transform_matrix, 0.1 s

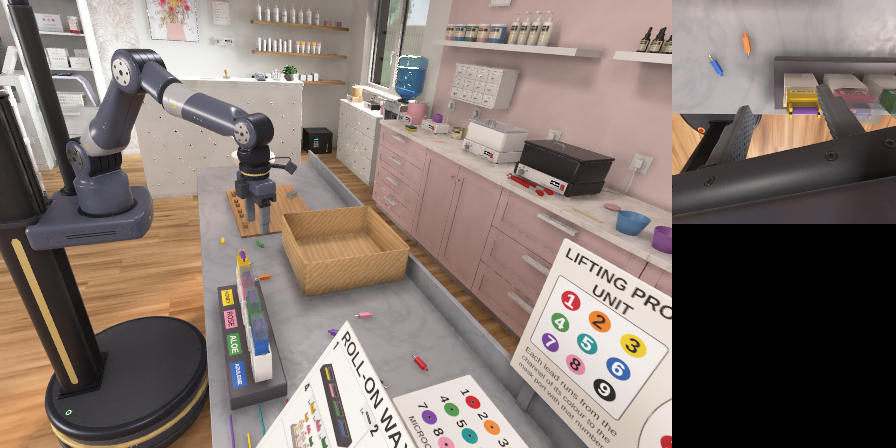R 464 -433 229, 0 -1 -100, 29 -96 1, 64. Base. Camera 347 -1202 645, 34 81 -47, 93 -36 7
matrix: 0.957 0.290 0.003 0.464 0.290 -0.957 -0.007 -0.433 0.001 0.008 -1.000 0.229; gripper: 0.064
base: 0.000 0.000 0.000

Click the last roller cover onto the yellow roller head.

matrix: 0.892 0.452 0.003 0.489 0.452 -0.892 0.006 -0.374 0.005 -0.004 -1.000 0.225
